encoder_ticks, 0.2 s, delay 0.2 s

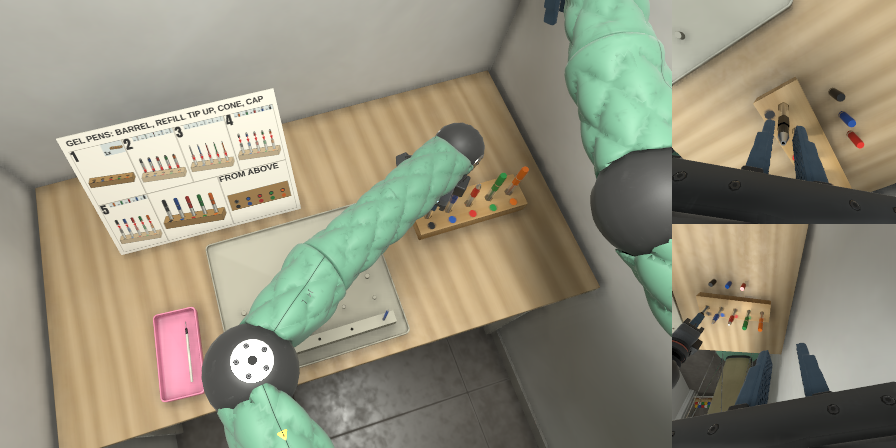R joints 108 -13 115 46 51 101 -46, 993 -385 413, -30 -8 -95, 28 -96 0, 30. L joints 89 10 -102 76 91 -77 109, 854 -136 123, 0 0 -100, 68 -73 0, 22. Torso joints 715. Base. Camera 534 220 1068, 34 -14 -93, -38 -92 0
3282,1904,3353,2566,2625,3197,1526,30,3061,2157,884,2913,3086,1168,3291,22,715,0,0,2048

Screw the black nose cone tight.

3282,1904,3353,2565,2625,3197,1526,30,3063,2155,883,2911,3091,1166,3549,12,714,0,0,2048
